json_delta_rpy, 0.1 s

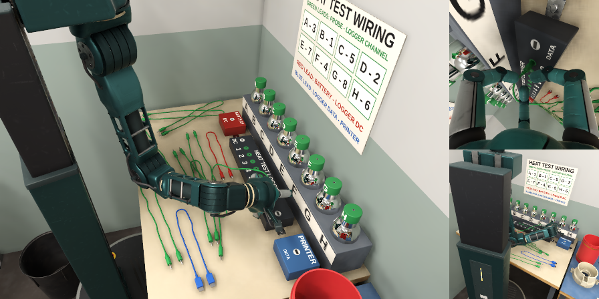R 382 -276 87, 65 33 -68, -68 65 -34, 21, tips 0 -19 136, 17 10 137, -16 9 136. Base. Camera -55 -745 797, 39 65 -65, 86 -51 1

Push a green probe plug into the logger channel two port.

{"arm": {"position": {"x": -10.2, "y": -5.3, "z": 15.3}, "rotation": {"roll": -0.1, "pitch": 0.0, "yaw": -0.1}, "grip": 0.14}}
